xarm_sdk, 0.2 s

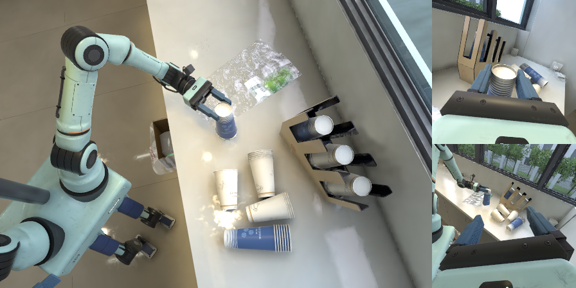R 265 -70 396, 23 96 -16, 89 -14 43, 94. L 262 536 210, 99 -11 -4, -11 -99 0, 53. Camera 545 213 1009, -27 25 -93, 84 53 -10
right.set_servo_cartesian([265.5, -70.2, 396.4, 110.1, -62.8, 148.7])
right.set_gripper_position(850)
left.set_servo_cartesian([262.0, 535.5, 209.5, 179.6, -87.9, -5.7])
left.set_gripper_position(482)

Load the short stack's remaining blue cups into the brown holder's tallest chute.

right.set_servo_cartesian([265.5, -70.3, 396.5, 110.1, -62.8, 148.6])
left.set_servo_cartesian([262.0, 535.5, 220.5, 179.8, -87.9, -5.8])
left.set_gripper_position(427)
